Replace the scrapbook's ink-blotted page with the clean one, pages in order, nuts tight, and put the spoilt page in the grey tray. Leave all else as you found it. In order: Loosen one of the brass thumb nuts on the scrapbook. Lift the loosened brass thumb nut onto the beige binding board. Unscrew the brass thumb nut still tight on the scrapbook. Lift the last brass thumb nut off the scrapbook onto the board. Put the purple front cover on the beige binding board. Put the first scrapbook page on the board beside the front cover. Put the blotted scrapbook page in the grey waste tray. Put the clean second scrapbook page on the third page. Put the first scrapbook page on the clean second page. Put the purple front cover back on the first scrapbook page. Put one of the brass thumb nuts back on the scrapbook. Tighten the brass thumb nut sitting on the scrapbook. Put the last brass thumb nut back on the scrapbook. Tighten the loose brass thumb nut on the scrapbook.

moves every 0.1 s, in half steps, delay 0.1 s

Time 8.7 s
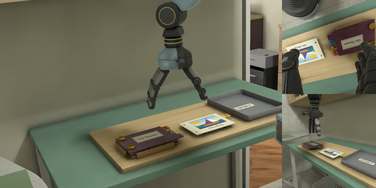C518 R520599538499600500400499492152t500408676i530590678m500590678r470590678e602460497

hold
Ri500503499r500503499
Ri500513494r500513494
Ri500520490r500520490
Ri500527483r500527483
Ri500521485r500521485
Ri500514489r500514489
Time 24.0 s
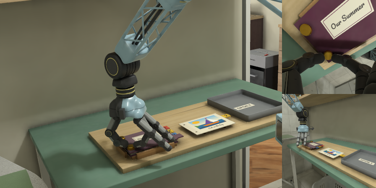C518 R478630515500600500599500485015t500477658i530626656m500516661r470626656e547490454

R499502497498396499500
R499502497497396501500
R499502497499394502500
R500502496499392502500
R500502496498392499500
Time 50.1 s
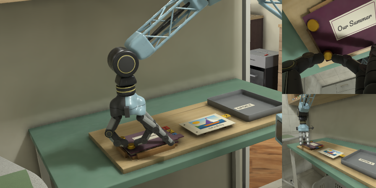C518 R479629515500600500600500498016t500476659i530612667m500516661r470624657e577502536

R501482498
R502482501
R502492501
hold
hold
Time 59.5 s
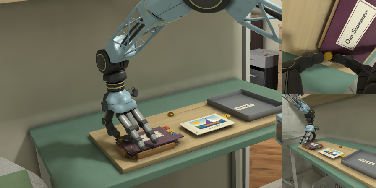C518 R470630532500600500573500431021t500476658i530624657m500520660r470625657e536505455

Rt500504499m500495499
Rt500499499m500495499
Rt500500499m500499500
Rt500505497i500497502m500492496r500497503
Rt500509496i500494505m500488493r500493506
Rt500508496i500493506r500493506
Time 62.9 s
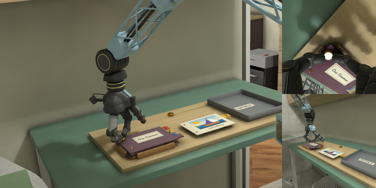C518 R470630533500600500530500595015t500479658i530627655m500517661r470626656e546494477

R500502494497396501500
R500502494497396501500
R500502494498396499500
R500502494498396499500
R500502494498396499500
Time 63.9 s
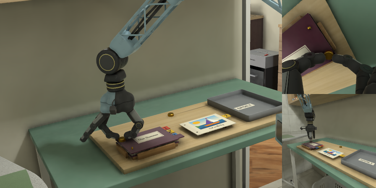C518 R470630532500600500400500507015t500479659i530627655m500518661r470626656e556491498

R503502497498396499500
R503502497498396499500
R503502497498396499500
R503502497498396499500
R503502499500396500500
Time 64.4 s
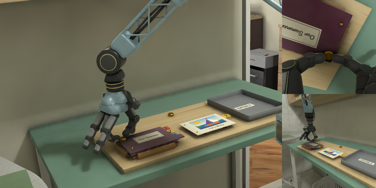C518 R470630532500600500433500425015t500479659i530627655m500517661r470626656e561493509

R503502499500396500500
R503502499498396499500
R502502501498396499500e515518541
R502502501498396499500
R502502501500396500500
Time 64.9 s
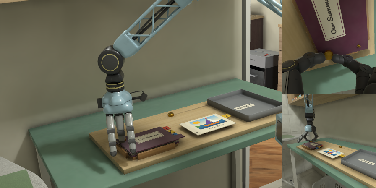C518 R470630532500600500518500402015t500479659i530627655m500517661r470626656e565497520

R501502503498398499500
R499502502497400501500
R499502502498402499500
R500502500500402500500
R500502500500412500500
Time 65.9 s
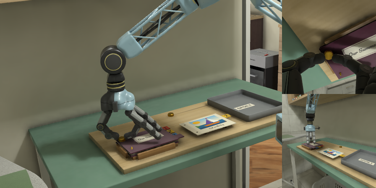C518 R470630532500600500600500491015t500479658i530627655m500517661r470626656e572505534

R498500499500540500500t500499500m500499500
R498500499500574500500m500501500
R500500500500596500500t500499500
R499500502500600500500t500498500m500502500
R502498501500600500500t500497500m500502500
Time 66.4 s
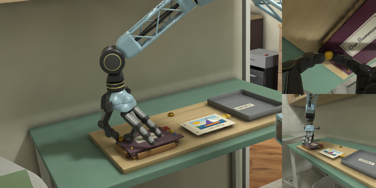C518 R470630532500600500587500450017t500478658i530627655m500518661r470626656e570502530

R500498500501600498500t500494500m500506500
R502498501501602498500t500494500i500499501m500507500r500499501
R500500500500602500500
R502500501502602501500t500498499i500498502m500503499
R503498499502602501500
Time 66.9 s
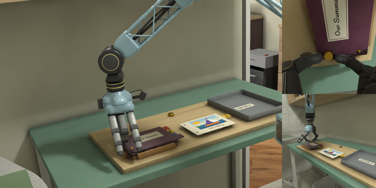C518 R470630532500600499516499401030t500472658i530626655m500525661r470625656e566497520

R501500498501602498500
R500498500500602500500
R500500500500602500500e479488452
R502498501500602500500
R500498500501602498500
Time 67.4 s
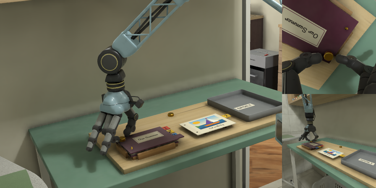C518 R470630532500600500432500427031t500471657i530625657m500526660r470625657e561493509

R502498501503602499500
R501500498503602499500
R501500498500602500500
R501500503500602500500
R501500503500602500500
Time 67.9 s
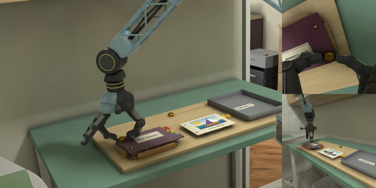C518 R470630532500600500400500508032t500471657i530625657m500526660r470625657e556491498

R501498498502602501500
R501500498502602501500
R501500498503602499500
R500500500501602498500
R500498500500602500500
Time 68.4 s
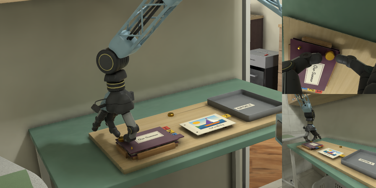C518 R470630532500600500445500583032t500471657i530625657m500526660r470625657e552491488

R502500501500602500500e478508454
R502500501502602501500
R500500500503602499500
R500498500502602501500
R500498500500602500500
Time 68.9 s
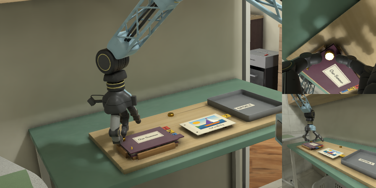C518 R470630532500600500531500595032t500471657i530625657m500526660r470625657e546493477

R500500500500602500500
R500500500501602498500
R500500500503602499500
R500498500503602499500
R502500501500600500500
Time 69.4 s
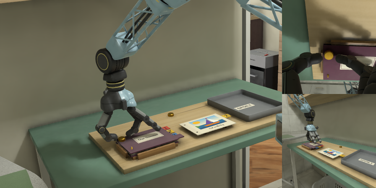C518 R470630532500600500594500534032t500471657i530625657m500526660r470625657e542497467

R502500501500598500500e480522459
R502500501500598500500
R501500498503598499500
R500498500503588499500
R500500500500552500500
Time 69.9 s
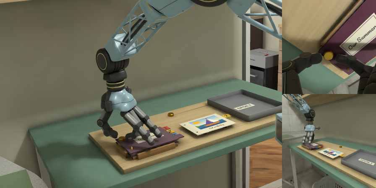C518 R470630532500600500586500449032t500471657i530625657m500526660r470625657e537502457

hold
hold
hold
R501498498500500500500
hold
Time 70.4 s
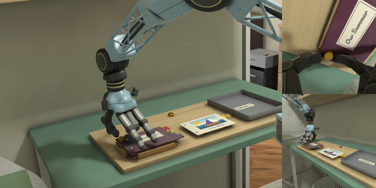C518 R470630532500600500572500431032t500471657i530625657m500526660r470625657e536504455

R503500499t500504500m500498500
Rt500506500m500495500
R501502498
R501502498m500495500
Rt500502500m500495500
Rt500497500m500495500
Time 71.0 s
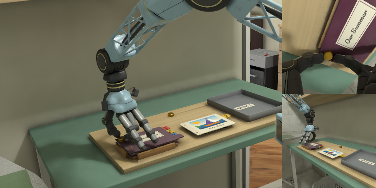C518 R470630531500600500572500431022t500476657i530625657m500521660r470625657e536504455

Rm500495500
Rm500495500
Rt500501500m500499500
Rt500504499i500498502m500496498r500498502
Rt500508498i500493506m500491495r500493506
Rt500510496i500493506m500486492r500493506
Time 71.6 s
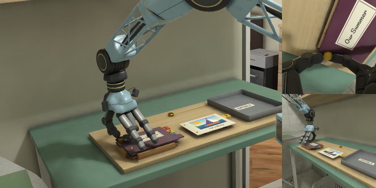C518 R470630531500600500572500431018t500475658i530624657m500516660r470625657e536504455

Ri500492506r500492506
Rt500510495i500503497m500484491r500503497
Ri500508493r500508494
hold
hold
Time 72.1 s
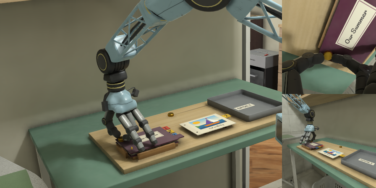C518 R470630531500600500572500431017t500476658i530621660m500516660r470621660e536504455

Ri500502498r500503498
hold
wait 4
R500500500500462500500
R500500500500422500500
R500500500500400500500
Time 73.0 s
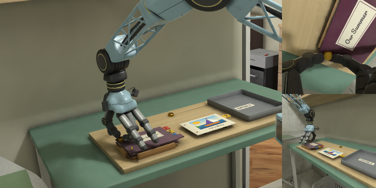C518 R470630531500600500577500437017t500476658i530626655m500517660r470626655e536503456

R500500500500400500500e517480533
R499500497500400500500
R499500497498398499500
R499500497498396499500
R499500497498396499500
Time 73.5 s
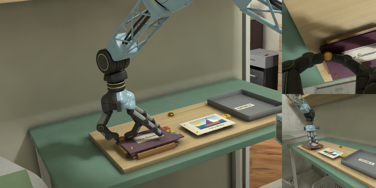C518 R470630532500600500598500518017t500477658i530626655m500517661r470626655e541498465

R500500496499396502500
R500502496499396502500
R500502496498396499500e518488536
R500502496498396499500
R500502496498396499500
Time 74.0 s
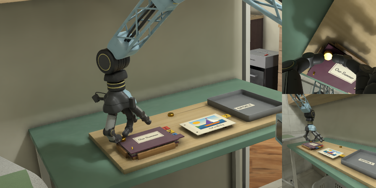C518 R470630532500600500546500589017t500477658i530626655m500517661r470626655e546494475

R500502496497398501500
R500502494497398501500
R502502494497396501500
R502502494498396499500
R502502494498396499500
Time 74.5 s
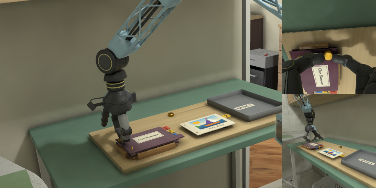C518 R470630532500600500459500591017t500477658i530626655m500517661r470626655e551491486

R504502495498396499500
R504502495498396499500e517498537
R504502495498396499500
R504502495498396499500
R506502496498396499500
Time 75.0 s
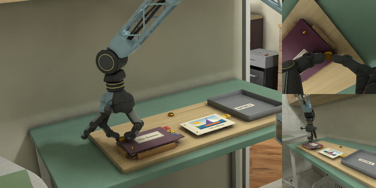C518 R470630532500600501403500524017t500477658i530626655m500517661r470626655e555491496

R505502498498396499500
R505502498498396499500
R505502498498398499500
R504502500498398499500
R504502500500396500500
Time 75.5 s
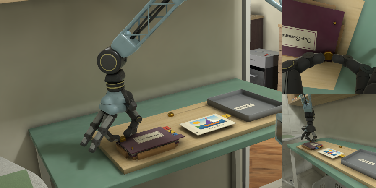C518 R470630532500600500421500438017t500477658i530626655m500517661r470626655e560492507

R504502500500396500500
R502502501500398500500e515514537
R502502501498398499500
R502502501498398499500
R499502502500398500500
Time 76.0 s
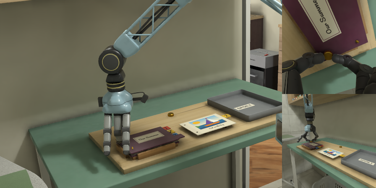C518 R470630532500600500500500400017t500477658i530626655m500517661r470626655e565495518

R499502502500398500500
R500502500500398500500
R500502500498400499500
R500502500500402500500
R500502500500402500500
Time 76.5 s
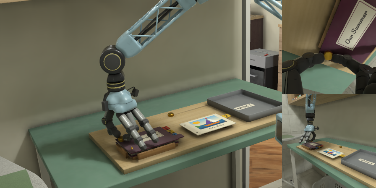C518 R470630532500600500578500438017t500477658i530626655m500517661r470626655e569501528

R500502500500414500500
R500502500498448499500
hold
R498502499500498500500
hold
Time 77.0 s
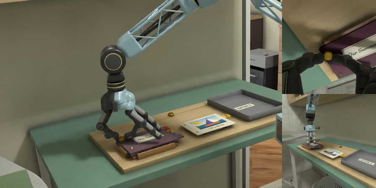C518 R471630532500600500600500491017t500477658i530626655m500517661r470626655e572505534

Rt500508496m500485492
R498500499t500504498m500493497
Rt500499500m500499500
R498500499500528500500m500501500
R501500498500566500500
R501498498500592500500t500498500m500502500
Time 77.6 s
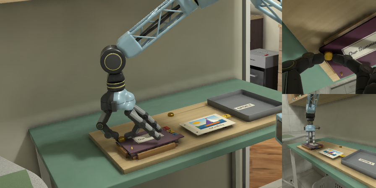C518 R470630532500600500598500479018t500477658i530626655m500518661r470626655e572505534

R500498500500600500500t500497500m500502500
R500498500500600500500t500494500i500500501m500507500r500499501
R502500501500600500500i500499501m500507499
R502498501503602499500t500497500
R502500501503602499500r500499501
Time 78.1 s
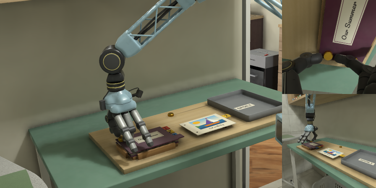C518 R470630532500600500547500412030t500472657i530625656m500524660r470626656e568499525

R500500500500602500500m500501500
R503500499500602500500
R502498501500602500500
R500498500502602501500e480484450
R500498500500602500500
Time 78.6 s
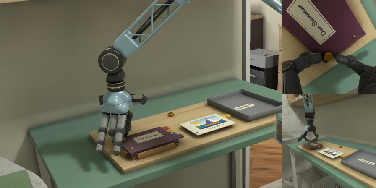C518 R470630532500600500459500409032t500471657i530625657m500526660r470625657e564494515

R501500498500602500500t500501500
R500498500501602498500
R502500501501602498500
R502498501500602500500
R502500501502602501500
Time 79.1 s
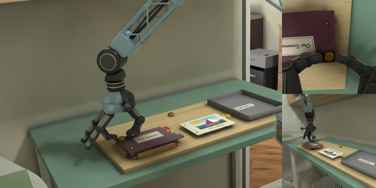C518 R470630532500600500403500475031t500472657i530625657m500526660r470625657e559492504

R501498498503602499500
R501500498501602498500
R500500500500602500500
R502500501502602501500
R501498498502602501500e477500451
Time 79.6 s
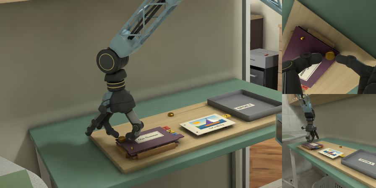C518 R470630532500600500421500561031t500472657i530625657m500526660r470625657e554491493

R500498500500602500500
R502500501500602500500
R502500501501602498500
R501500498503602499500
R500500500502602501500
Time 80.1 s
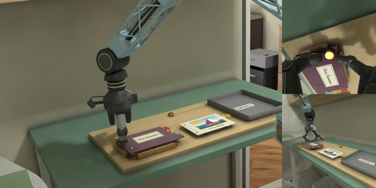C518 R470630532500600499499501600031t500472657i530625657m500526660r470625657e549492482

R502500501502602501500
R502498501500602500500
R500498500501602498500
R500500500501602498500e476520453
R500500500503602499500
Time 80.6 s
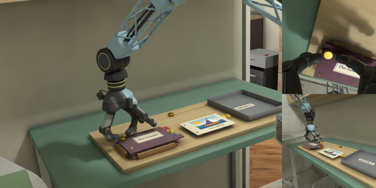C518 R471630532500600500578500563031t500472657i530625657m500526660r470625657e545494472

R500500500502602501500
R502500501502602501500
R502500501500600500500
R501498498500598500500
R500498500500598500500
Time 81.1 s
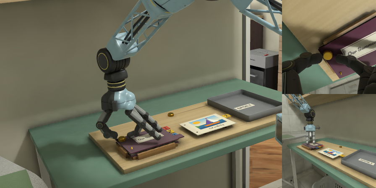C518 R470629532500600500598500478031t500472657i530625657m500526660r470625657e540499462

R500500500501594498500
R500500500501562498500
R502500501500526500500
Re499504493
hold
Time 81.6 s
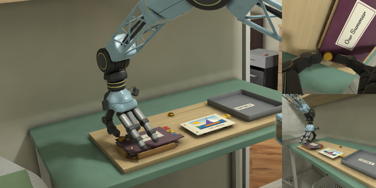C518 R470630532500600500572500431031t500472657i530625657m500526660r470625657e536503456

hold
hold
hold
R498502499t500501500m500499500
R497504497t500505500m500495500
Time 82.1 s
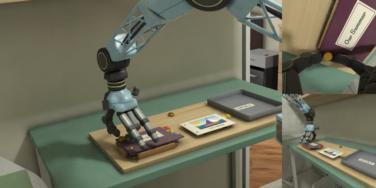C518 R470629532500600500573500431031t500472657i530625657m500526660r470625657e536504455

hold
Rm500495500
Rt500503500m500495500
Rt500498500m500495500
R500500500m500495500
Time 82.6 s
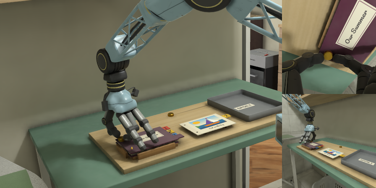C518 R470630531500600500573500431020t500476658i530625657m500519660r470625657e536504455

Rm500495500
Rt500501500m500499500
Rt500503499i500498502m500497498r500499501
Rt500506498i500494505m500493496r500495504
Rt500507497i500493506m500490494r500491507
Ri500492506
Rt500507497i500492506m500488494r500492506
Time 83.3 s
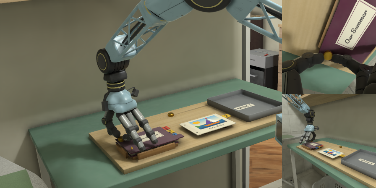C518 R470630531500600500573500431017t500476657i530620661m500517660r470620661e536504455

Ri500492506r500492506
Ri500492505r500492505
Ri500492505r500492505
Ri500507495r500507495
Ri500507496r500507496
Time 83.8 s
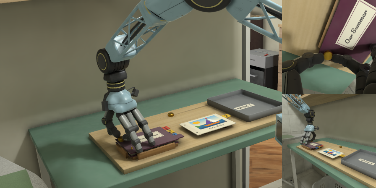C518 R470630531500600500573500431017t500476658i530608669m500517660r470608669e536504455

Ri500507495r500507495
Ri500506495r500506495
Ri500506495r500506495
Ri500506495r500506495
Ri500505496r500506495
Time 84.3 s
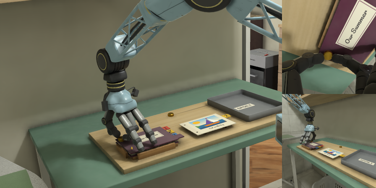C518 R470630531500600500573500431017t500476658i530619661m500517660r470618662e536504455

hold
hold
hold
R502500501500462500500
R501500503500424500500
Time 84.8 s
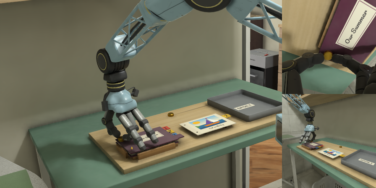C518 R470630531500600500573500432017t500476658i530624658m500517660r470624657e536504455

R501500503500402500500
R501500503500400500500
R501500503500400500500
R501500503500400500500
R500500504500398500500
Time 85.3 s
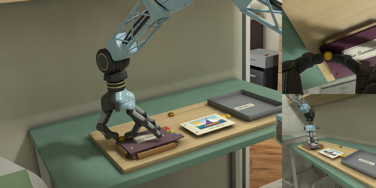C518 R470630532500600500599500510017t500476658i530624658m500517660r470624657e540499463

R498500504498398499500
R498500504498398499500e514488538
R499500502497398501500
R497500501499398502500
R497500501499398502500
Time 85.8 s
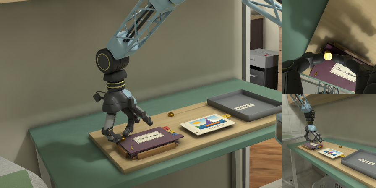C518 R470630533500600500554500584017t500476658i530624658m500517660r470624657e545494474

R497500501500398500500
R496500500498398499500
R496500498498398499500
R496500498499398502500
R497500497499396502500
